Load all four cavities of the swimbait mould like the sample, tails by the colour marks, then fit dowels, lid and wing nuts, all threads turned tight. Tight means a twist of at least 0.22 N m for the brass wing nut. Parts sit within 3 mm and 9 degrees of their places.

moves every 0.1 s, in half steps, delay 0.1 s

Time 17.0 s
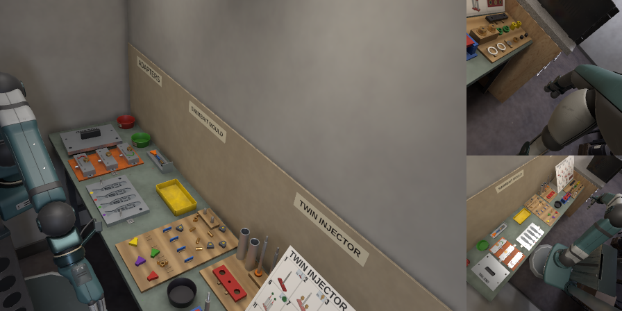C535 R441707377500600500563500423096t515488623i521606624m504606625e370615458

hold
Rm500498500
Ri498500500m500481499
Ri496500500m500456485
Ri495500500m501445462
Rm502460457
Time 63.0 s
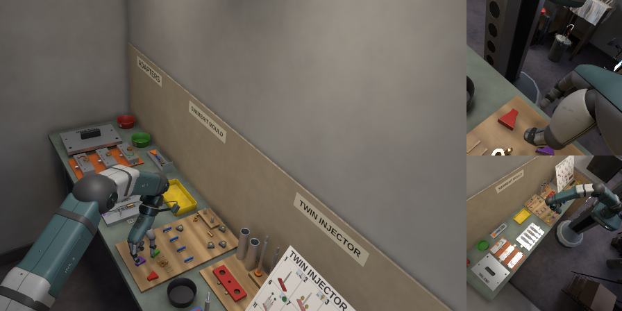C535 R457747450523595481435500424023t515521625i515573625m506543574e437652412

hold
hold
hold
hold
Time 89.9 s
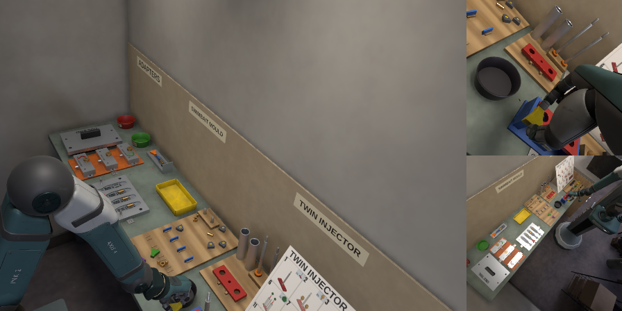C535 R487740404504600495581500559015t515526624i515568625m507545563e432607367

hold
hold
hold
B502500500
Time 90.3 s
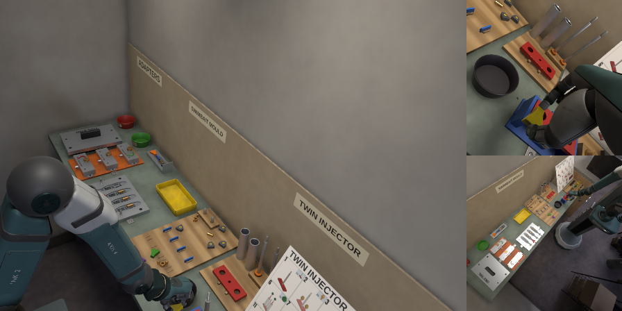C535 R487739404504600495581500559015t515526624i515568625m507545563e432607367

B506500500
B512500500
B520500500
B527500500
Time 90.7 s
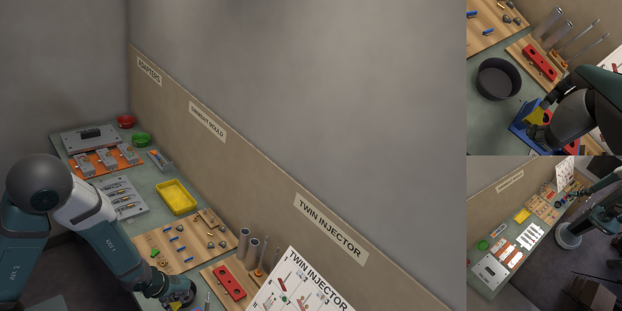C535 R485739406504600495581500559015t515526624i515568625m507545563e431607369

B533500500
B538500500
B545500501
B550500501
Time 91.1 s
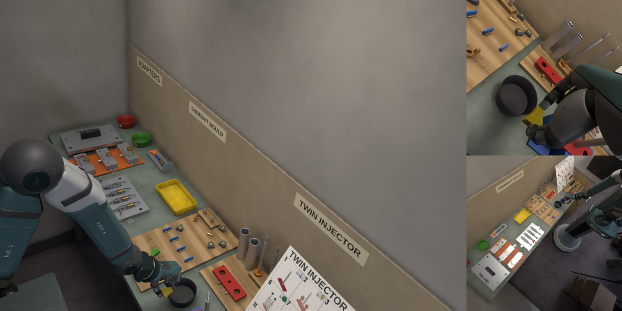C535 R477739418504600495581500559015t515526624i515568625m507545563e423607380

B555500501
B560500500
B564500500
B567500500
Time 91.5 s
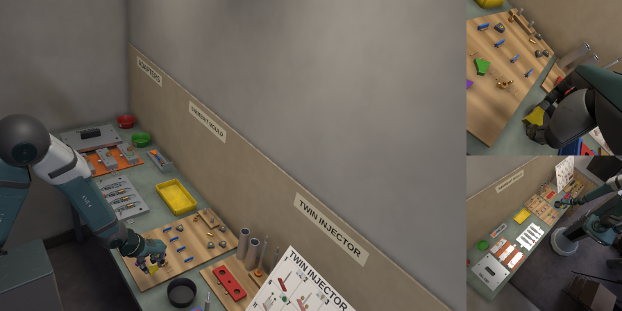C535 R463739438504600495581500559015t515526624i515568625m507545563e410607399

B569500501
B572500501
B573500500
B575500500
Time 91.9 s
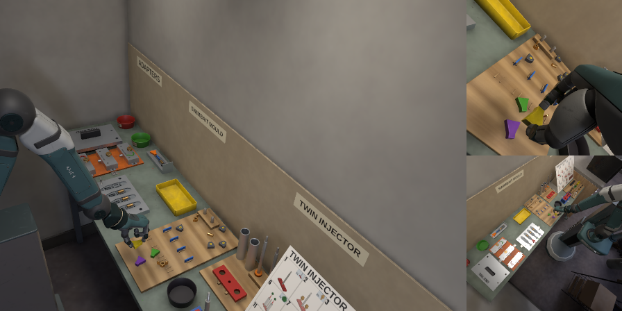C535 R443739465504600495581500559015t515526624i515568625m507545563e388607429

B575500500
B575500501
B574500501
B572500501
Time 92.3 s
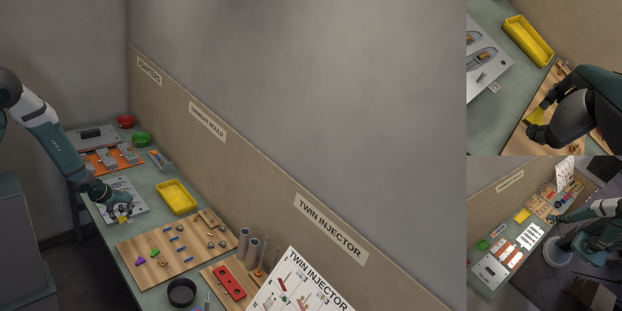C535 R427739488504600495581500559015t515526624i515568625m507545563e374607448

B570500500
B567500500
B564500500
B560500501
